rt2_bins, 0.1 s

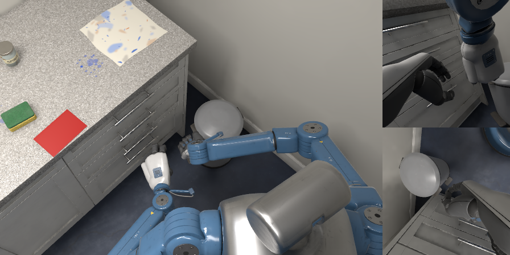R 650 225 509, 88 34 -32, -24 -24 -94, 0, tips 47 111 134, 41 156 173, 7 57 91, -14 53 83, -31 53 77. L 508 331 523, 60 -5 -80, -77 -31 -55, 42, tips 22 -35 177, 33 -98 178, 9 -98 178, -14 -57 94, -31 -55 85. Camera -135 283 2102, 45 -4 -89, -2 -100 4

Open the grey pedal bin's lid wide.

0 129 128 121 128 128 128 255 128 128 128 128 128 128 128 128 128 128 128 128 128 128 128 128 128 120 128 128 128 176 128 128 128 128 128 128 128 128 128 128 128 128 128 128 128
